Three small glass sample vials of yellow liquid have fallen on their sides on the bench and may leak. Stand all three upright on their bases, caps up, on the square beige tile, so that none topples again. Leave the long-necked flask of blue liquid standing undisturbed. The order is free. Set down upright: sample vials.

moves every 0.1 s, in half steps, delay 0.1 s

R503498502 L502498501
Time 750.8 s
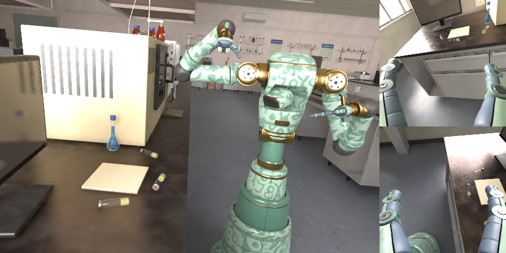C517 R529499467490553416401496509083t500451596i500549597e496520528 L612538447404514474481536591083t500550596i500451597e670579497

R503504502 L502504501e514500500
R502518501e499524490 L502520501e553496498
R502534501e499542483 L503536499e612474495
R502544501e499554483 L504548498502500501500e599480496
R502548501e499562471 L503554499e539514501
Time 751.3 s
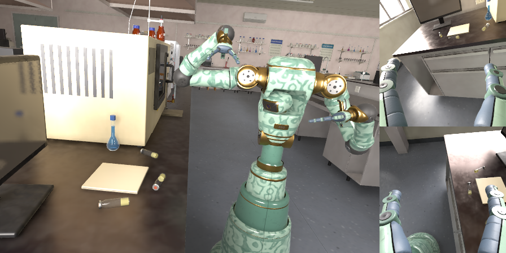C517 R529505467490553416400496509083t500450596i500549597e496526526 L612544447405515474481536591083t500550596i500451597e683577496

R501544503e500560462 L500550500503500499500e506538501
R501532503e498542473 L500540500e500542493
R501516503e498518492 L502520501e500530488
R501502506e499504497 L502504501
Re500500500
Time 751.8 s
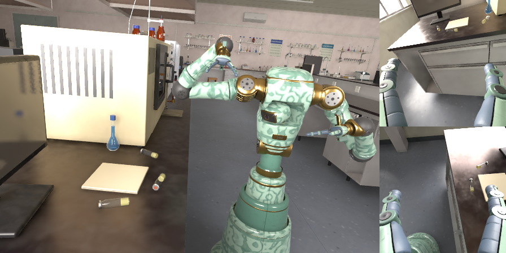C517 R529514467490553416401496509083t500450596i500549597e496538519 L612555446405515474481534592083t500550596i500451597e688584495

hold
hold
R500500500t500501500i500499500
R496508495502500501500t500509500i500488500
R488520485504500500500t500512500
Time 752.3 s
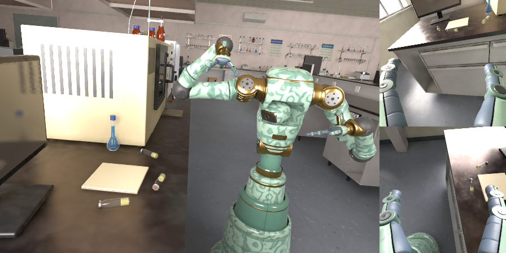C517 R529514466490553416401496509083t500451597i500548597e496538519 L612555446405515474481534592083t500550596i500451597e688584495

R477538469507502500500t500511500i500489500e505542492
R464552456510502499500t500508499i500490499e509552496
R456562446514504500500t500507500i500489500e510548499
R453568442519504500500t500506500i500489500e509532501
R453568440521504501500t500506500i500489500
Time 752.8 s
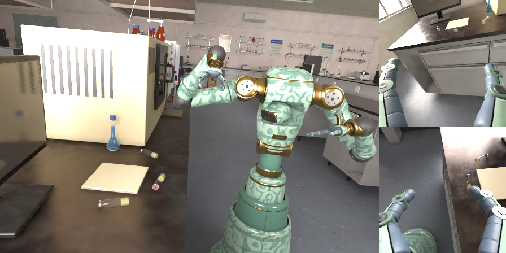C517 R520528455489562422401495511052t500467596i500530597e498549517 L612555446405515474481534592083t500550596i500451597e688584495

R451568439523504500500t500506500i500495500
R454568438526506500500t500507500i500495500
R453568440528506501500t500507500e490458489
R451568443531508500500t500501500i500491499e499486460
R452570444533508500500t500511497i500480493
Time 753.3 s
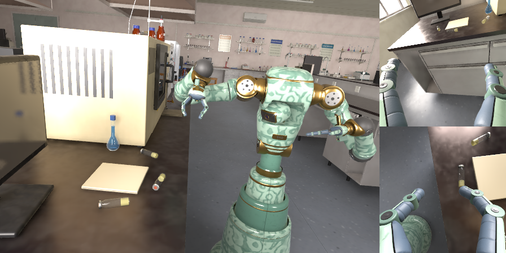C517 R506547438485579440401492514034t500476597i500521597e497545517 L612555446405515474481534592083t500550596i500451597e688584495

R459568446535506501500t500502500i500501500
R464566452538506500500i500506501
R468562461538508500500
R472556466537508502500
R475552472535508501500
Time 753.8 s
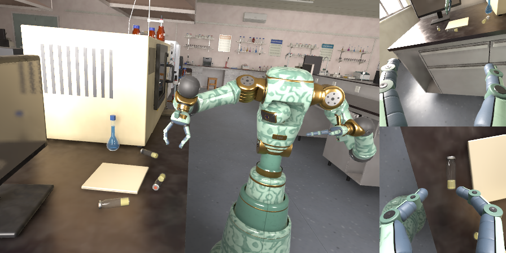C517 R494566424482594472402487517030t500479596i500520597e503551496 L612555446405515474481534592083t500550596i500451597e688584495

R479548477533508500500
R483538485531506500500
R489528491523504500500
R493518496514504500500
R497510498509502501500
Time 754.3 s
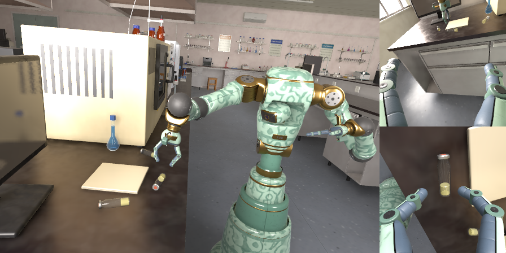C517 R489577419481598500403482518031t500479597i500521597e512549480 L612555446405515474481534592083t500550596i500451597e688584495

hold
hold
R500498504500502500500
hold
hold
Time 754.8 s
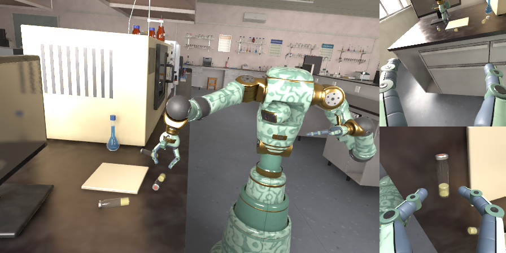C517 R489578419481598504404481519031t500479597i500521597e513548478 L612555446405515474481534592083t500550596i500451597e688584495

R503498502
hold
R501504503
R499516506
R496532507
R493548507
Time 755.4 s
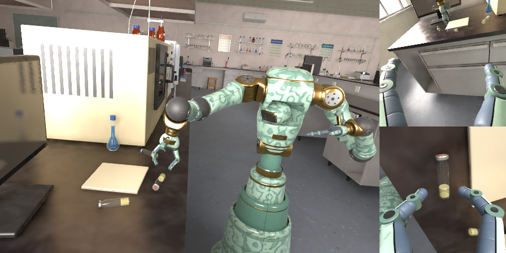C517 R489580419481598504404481519031t500479597i500521597e513549478 L612555446405515474481534592083t500550596i500451597e688584495

R491554506
R492548505
R495536504t500505500i500495500
R498522503
R500510504t500505500i500495500
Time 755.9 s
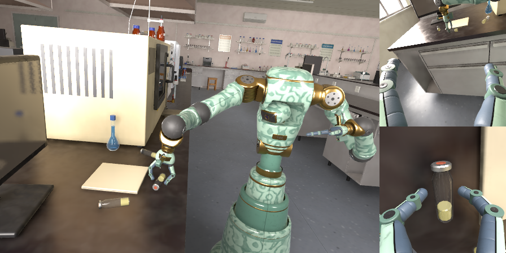C517 R486593420481598504404481519030t500479597i500520597e514554479 L612555446405515474481534592083t500550596i500451597e688584495

R501502503t500505500i500495500
Rt500505500i500495500
Rt500506500i500497500
Rt500505498i500492497
Rt500509496i500484493
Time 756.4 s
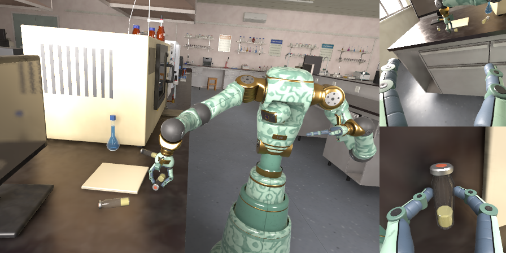C517 R486595420481598504404481519019t500486597i500516597e515554479 L612555446405515474481534592083t500550596i500451597e688584495

Rt500513493i500477488
Ri500479490
Rt500514494
R504496505
hold
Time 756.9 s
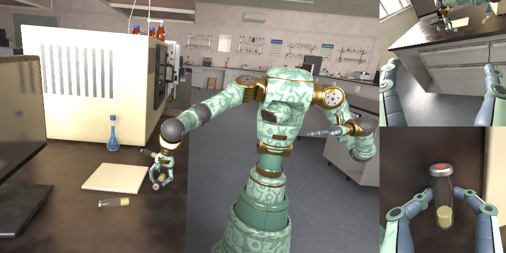C517 R486595420481598504404481519016t500486596i500514596e515554479 L612555446405515474481534592083t500550596i500451597e688584495

hold
R501498503
hold
R502496504
R502486504
R501474503497500501500
R496460502489500503500
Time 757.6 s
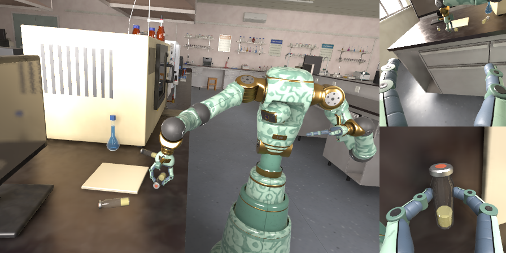C517 R486594421481598504404481519016t500486596i500514596e514554479 L612555446405515474481534592083t500550596i500451597e688584495

R491452504482502505500
R486454503474502507500
R483462504469504509500
R482466505468504510500e472498544
R481470504468504510500
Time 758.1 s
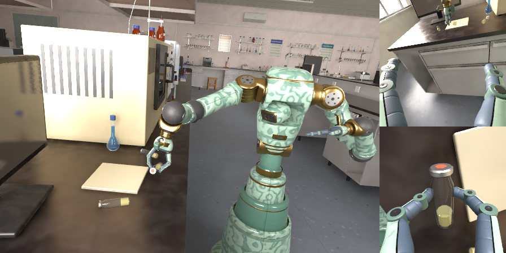C517 R483583421476596485405480524016t500486596i500514596e508554487 L612555446405515474481534592083t500550596i500451597e688584495

R477474502466504509500
R476476501466504509500
R475480503465504511500
R472484504465504511500
R470486502466502509500
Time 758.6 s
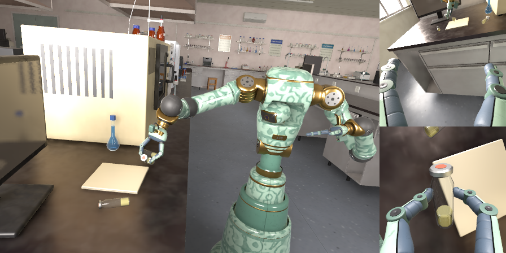C517 R476576420466583457408480535016t500486596i500514596e503553500 L612555446405515474481534592083t500550596i500451597e688584495

R470490502468502510500
R470492502468504510500
R470494502465504511500
R472498504465504511500
R473500502466504509500
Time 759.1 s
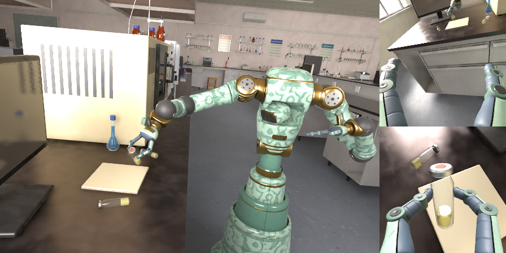C517 R467573420457561434411484543016t500486596i500514596e500554510 L612555446405515474481534592083t500550596i500451597e688584495

R473502502466504509500
R473504502466504512500
R476506501466504512500
R478508501466504509500
R480510502466504509500
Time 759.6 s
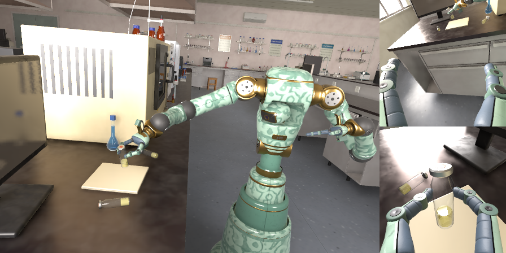C517 R459574420449533420414491551016t500486596i500514596e503561513 L612555446405515474481534592083t500550596i500451597e688584495

R485510502468504510500
R489510503473502509500
R492510502480502506500
R494510501486502503500
R496508502492502502500
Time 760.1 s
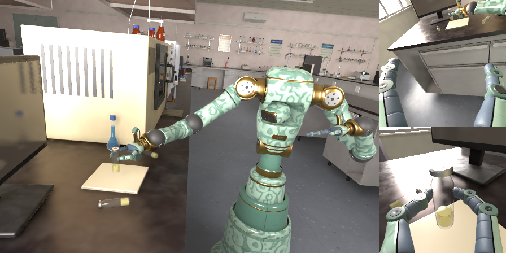C517 R454577420446506416416499554016t500486596i500514596e511574509 L612555446405515474481534592083t500550596i500451597e688584495

R499504502
R499500502499500502500
R502498501
hold
hold
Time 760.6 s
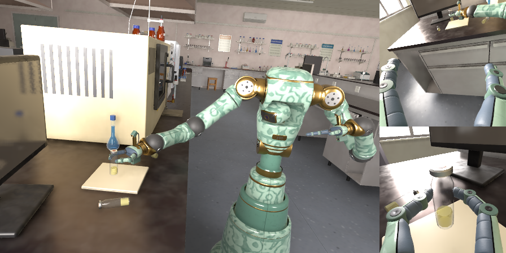C517 R453579420445502416416500555016t500486596i500514596e513575508 L612555446405515474481534592083t500550596i500451597e688584495

R502504501
R503512502
R503516502
R502516501
R502512501
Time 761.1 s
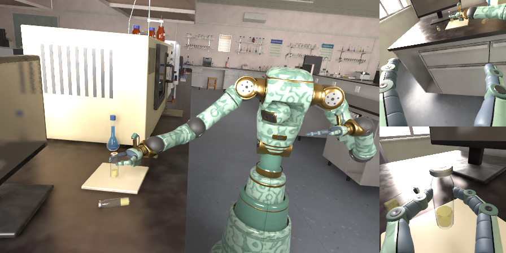C517 R453581420445502416416500555016t500486596i500514596e514576507 L612555446405515474481534592083t500550596i500451597e688584495

R502510504
R502506504
R502502501
R502500501
Rt500511496i500485495
